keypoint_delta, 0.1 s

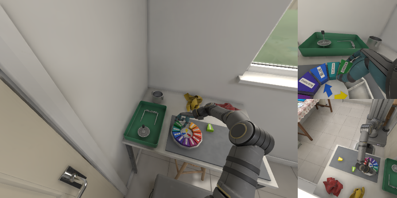R 203 647 440, -44 80 -41, -68 0 73, 29, tips 12 12 104, 12 69 105, 5 38 52. Base. Camera 704, 0 69 73, 100 0 0

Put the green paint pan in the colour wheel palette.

R500506500489501512510501489t501516497i501484498m500500500 B500500500
